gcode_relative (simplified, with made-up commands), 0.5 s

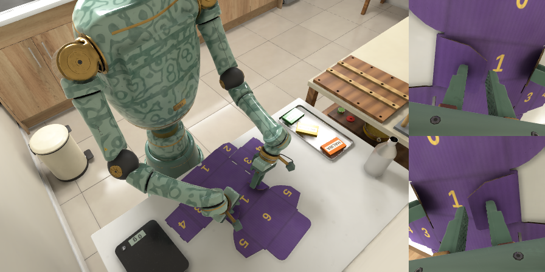R 479 -91 42, 0 47 -88, -1 -88 -47, 25. L 479 36 40, -1 -46 -89, 0 -89 46, 25. Base. Camera 768 -446 1001, -48 42 -77, 72 69 -7

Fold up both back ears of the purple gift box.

T1 G91 G1 X-1.3 Y0.4 Z0.0
T2 G91 G1 X0.3 Y-0.2 Z0.2
